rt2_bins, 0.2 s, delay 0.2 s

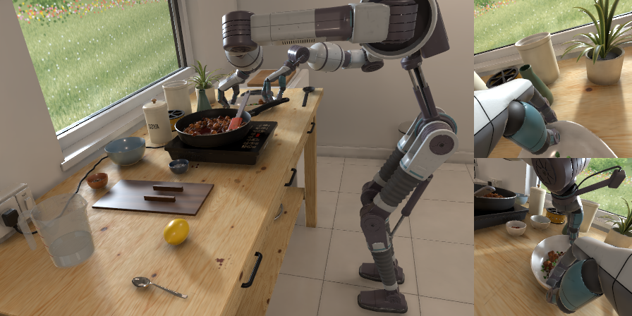R 540 -183 924, -3 35 -94, 94 33 10, 5, tips 21 50 152, 30 70 154, 6 80 154. L 750 -130 926, 8 -25 -97, -94 -34 1, 0, tips 22 -51 152, 29 -73 154, 6 -71 154. Base. Camera 122 1514 1461, 32 -84 -43, -95 -31 -10

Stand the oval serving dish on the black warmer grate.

0 128 128 135 128 128 128 255 128 128 128 128 128 128 128 128 128 128 128 134 128 128 128 255 128 128 128 128 128 128 128 128 128 128 128 128
